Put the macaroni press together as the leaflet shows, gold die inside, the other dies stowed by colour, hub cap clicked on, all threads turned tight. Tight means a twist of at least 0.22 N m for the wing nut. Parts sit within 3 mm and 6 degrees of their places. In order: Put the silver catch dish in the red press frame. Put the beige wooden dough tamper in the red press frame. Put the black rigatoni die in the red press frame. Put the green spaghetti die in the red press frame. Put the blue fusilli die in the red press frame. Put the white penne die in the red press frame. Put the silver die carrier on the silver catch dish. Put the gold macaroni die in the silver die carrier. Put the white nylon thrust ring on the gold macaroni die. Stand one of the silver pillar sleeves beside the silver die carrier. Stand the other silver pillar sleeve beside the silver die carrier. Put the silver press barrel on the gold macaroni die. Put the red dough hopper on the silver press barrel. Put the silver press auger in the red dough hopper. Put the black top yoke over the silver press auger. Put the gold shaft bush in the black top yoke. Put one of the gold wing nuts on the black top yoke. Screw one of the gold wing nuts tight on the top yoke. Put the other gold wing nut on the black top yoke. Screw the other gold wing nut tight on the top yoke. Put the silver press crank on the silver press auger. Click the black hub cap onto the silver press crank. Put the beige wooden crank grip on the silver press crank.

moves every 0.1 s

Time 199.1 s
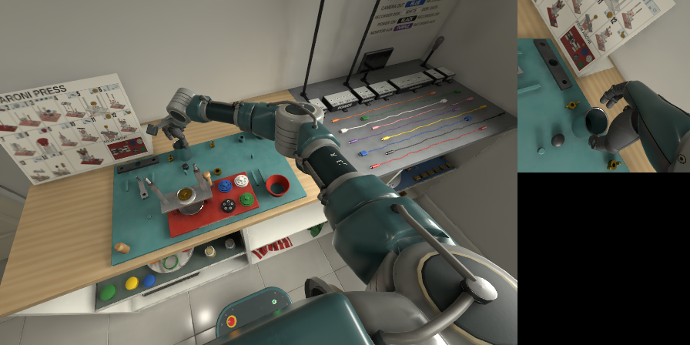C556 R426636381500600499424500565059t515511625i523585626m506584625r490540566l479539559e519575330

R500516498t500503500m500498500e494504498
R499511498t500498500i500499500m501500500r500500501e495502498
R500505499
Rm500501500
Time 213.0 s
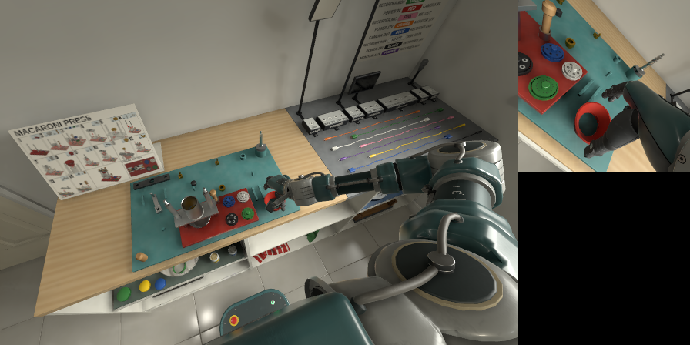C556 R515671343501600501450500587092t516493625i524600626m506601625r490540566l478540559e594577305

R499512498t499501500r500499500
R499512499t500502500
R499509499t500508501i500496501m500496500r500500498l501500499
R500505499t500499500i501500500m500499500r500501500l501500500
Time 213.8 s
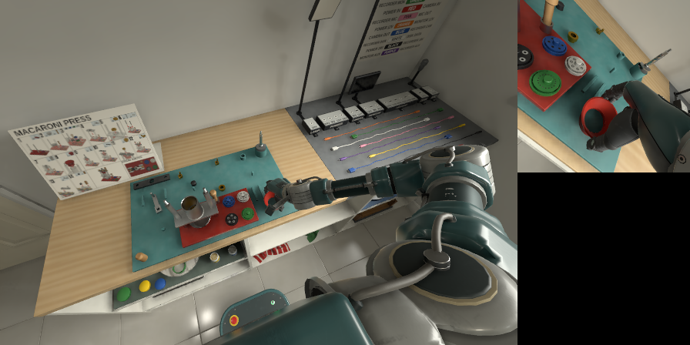C556 R515676342501600501451500587076t515504626i524595626m506594625r490540562l479540556e593581305

Rt500511500i499493500m500494500r500500497l501501498
Rl501501498
Rt501512500i499492501m500493500r500500497l500501498
Rt501513500i500492501m500492500l500500498
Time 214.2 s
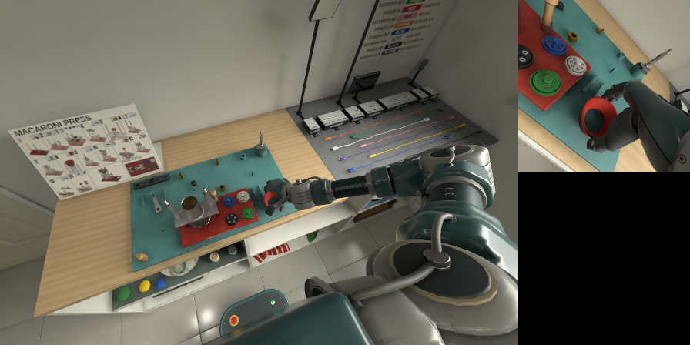C556 R515676342501600501451500587074t515504626i523594626m506593626r490540559l479541554e593581305

Rr500501497l500500498
Ri500492500l500501498
R499495499
R499487499t500514500i499493500r499501499l500501499
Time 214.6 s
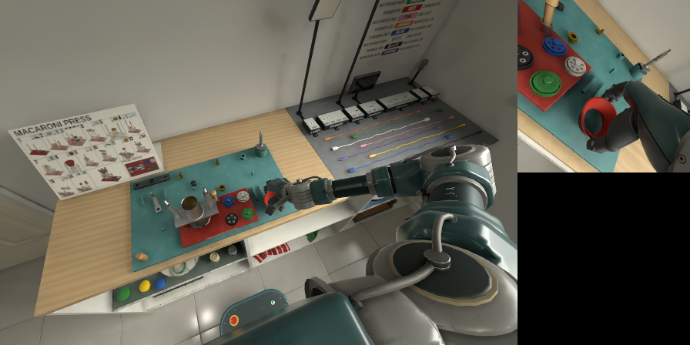C556 R514675342501600501451500587074t515504625i524593626m506592626r491541557l478542551e593580305

R495475498
R490463497
R483456494r500502499
R477455493e498487507
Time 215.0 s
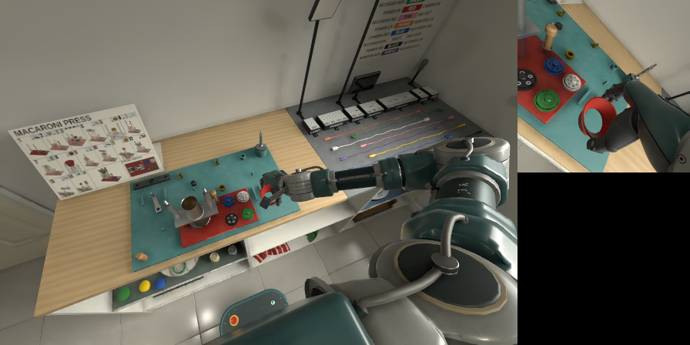C556 R509660341501600501451499587074t515504625i523593626m506592626r490543556l478542551e595575305

R471457491e492490512
R467458490e488493515
R466460489e484496517
R464462489e479497520
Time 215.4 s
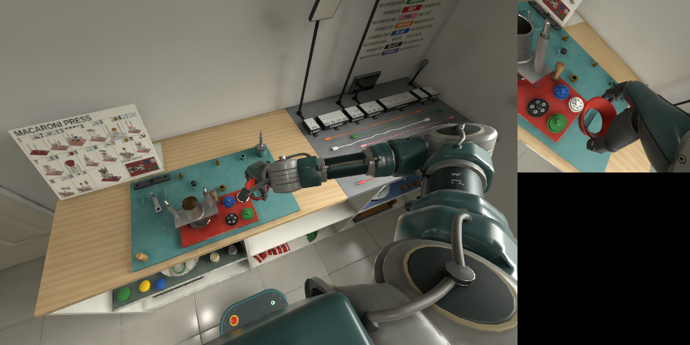C556 R496642337501600501451500587074t515504625i523593626m506592626r490543556l478542551e590572311

R463464489e474497522
R462464489
R461464488
R461465488
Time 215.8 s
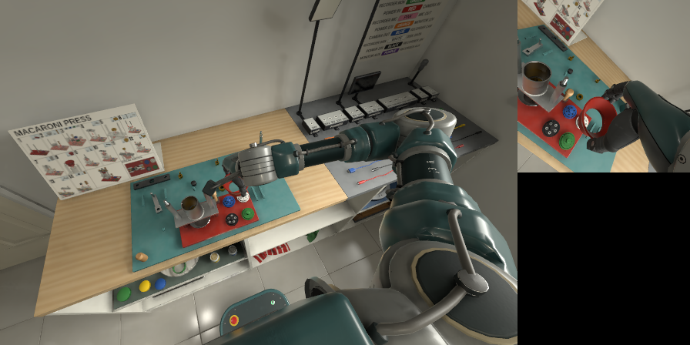C556 R480627333501600501451500587074t515504625i523593626m506592626r490543556l478542551e576572321

R461465488
R461465488e457489520
R460467488e455487518
R458471487e453489515
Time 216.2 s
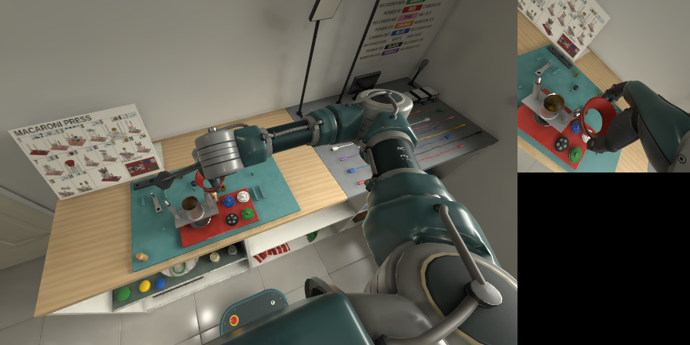C556 R463613328501600500451500587074t515504625i523593626m506592626r490543556l478542551e558568330

R458481487e454494511
R460494488e456500506
R466512490e464510501
R474531492e476517498
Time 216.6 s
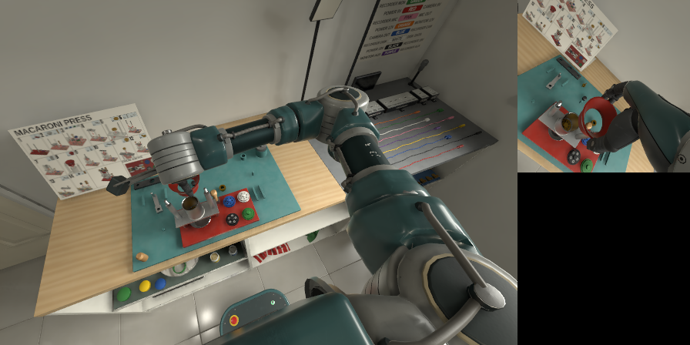C556 R448613324501600500451501587074t515504625i523593626m506592626r490543556l478542551e539568333

R484542494500500501500
R492543496
R497535497
R499524498
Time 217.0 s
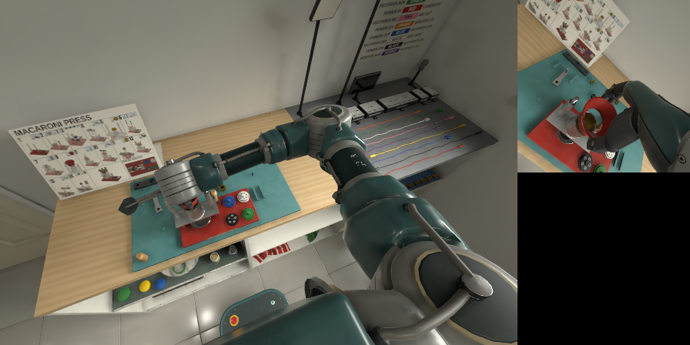C556 R445630323500600500451500587074t515504625i523593626m506592626r490543556l478542551e535577331

R499513498
R499505499
hold
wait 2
R499502498502500498500
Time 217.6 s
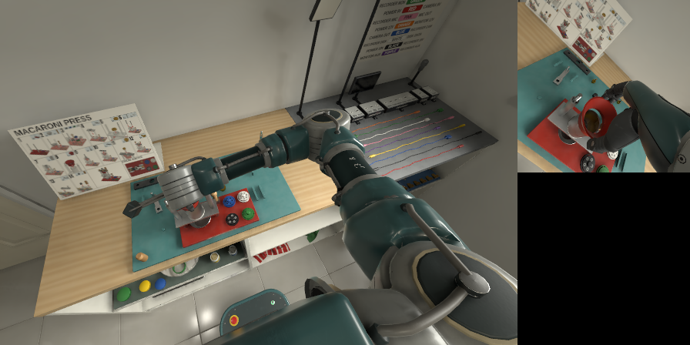C556 R444632324500600500451500587074t515504625i523593626m506592626r490543556l478542551e535579330

R498504498503500497500
R498505498503500497500
R498504498
R499504499e499499500
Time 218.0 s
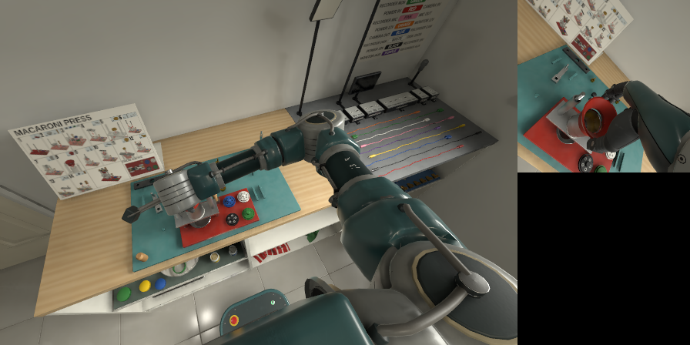C556 R444634323504600503451499587074t515504625i523593626m506592626r490543556l478542551e533580330

R500504499e501498501
R500504499
R500505499
R499504499
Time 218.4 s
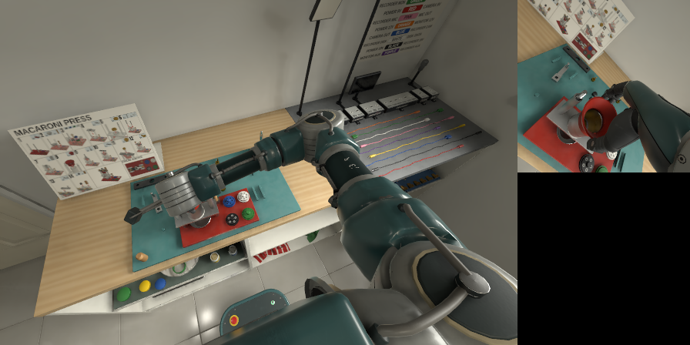C556 R444636324504600503451499587074t515504625i523593626m506592626r490543556l478542551e533580330

R499504498
R499503498
hold
hold
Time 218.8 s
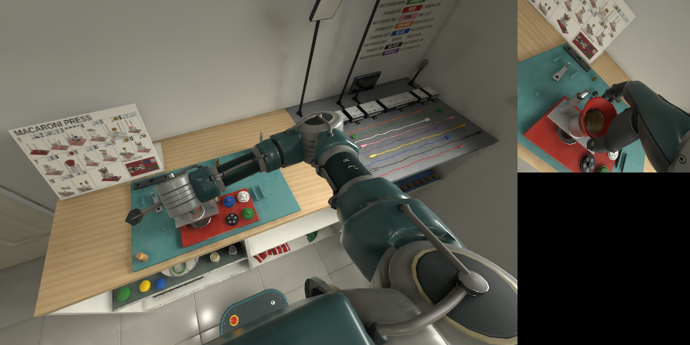C556 R444637324504600503451499587074t515504625i523593625m506592625r490543556l478542551e532581330

Rt500510500i500495500m500495499
Rt500503500i500499500m500499500
Rt500499500i500501500m500501500
Rt500499500i500501500m500501500
Rt500498500i500502500m500502500
Rt500498500i500502500m500503500
Rt500495500i500504500m500506500r500499502l500499501
Rt500495500i500504500r500498504l501498503
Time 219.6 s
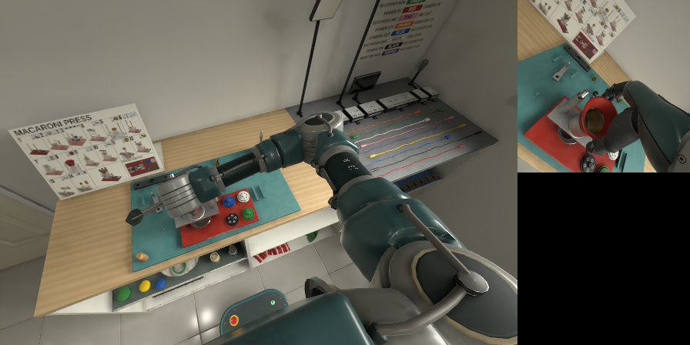C556 R444637323504600503451499587085t515498625i524598625m506598626r490543557l478541552e532581330

Rt500495500r500497505l501497504
Rr500499506l500499505
Rt500498499
R500499499r500501503l501499502
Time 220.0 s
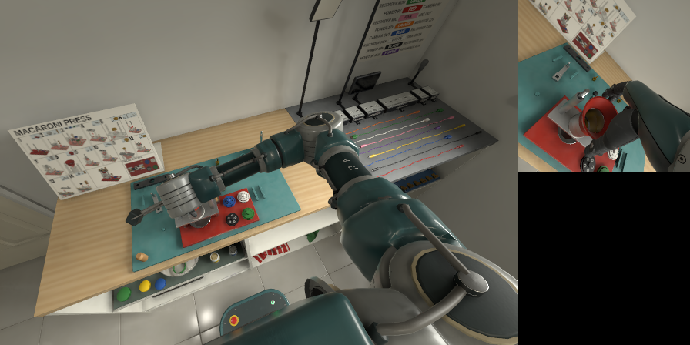C556 R444637323504600503451499587090t515495625i524600625m506600625r490541563l478540557e533581330

R500497499r500500502l501499502
R499492499t500499500r500500502l500500502
R499488498l500500501
R499486498r500499501l500500501
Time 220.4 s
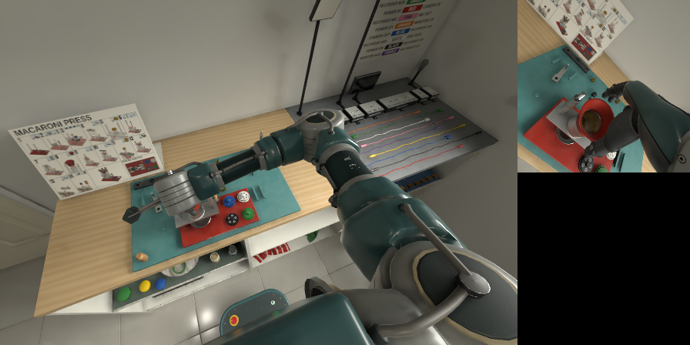C556 R444634323503600503451499587092t515493624i524600625m506600625r490541565l479539559e533580330

R499488498
R500492499
hold
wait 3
Rt500499500i499501500m500493499
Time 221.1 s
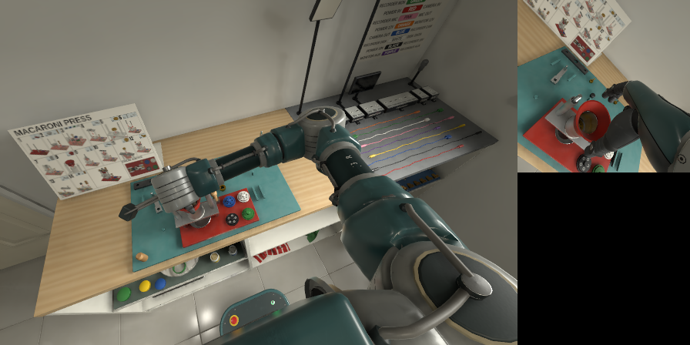C556 R444631323504600503451499587091t515493624i524600625m506600625r490540566l479539559e533578331

Rt500498499i496503499m499468491
Rt500496499i493505499m499449469
Rt500495499i493505499m500457454
Rm501479461
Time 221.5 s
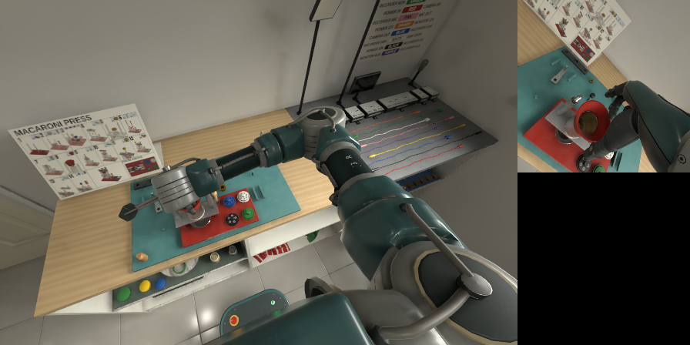C556 R444631323504600503451499587073t515489623i517605624m505549595r490540566l479539559e533578331

Rm501495480
hold
hold
hold
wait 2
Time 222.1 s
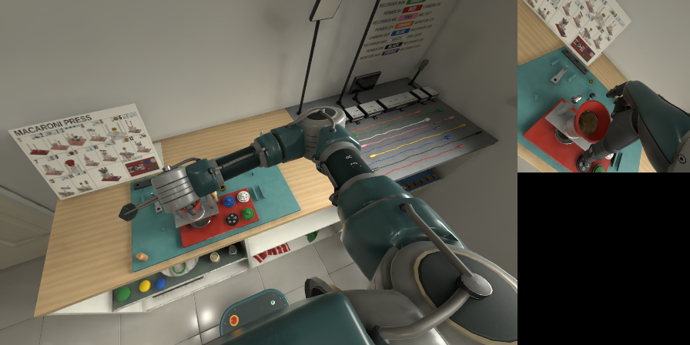C556 R444631323504600503451499587072t515488623i515606624m506544575r490540566l479539559e533578331

R505498504t500505501i500495501
R513497510500501500500t500512502i500487502
R525499519t500516501i500483501e531492502
R534503525499502500500t500513500i500486500e542492500
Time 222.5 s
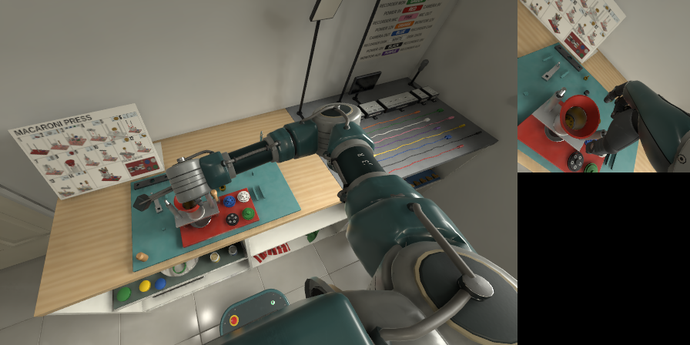C556 R452631330504600503452499588050t515502625i515590625m506544575r490540566l479539559e540576331

R540505529499503501500t500510500i500488500e548493496
R541506531t500511500i500487500e549493493
R541506532500502500500t500514500i500487500e547492491
R539506533500503500500i500488500e543492489
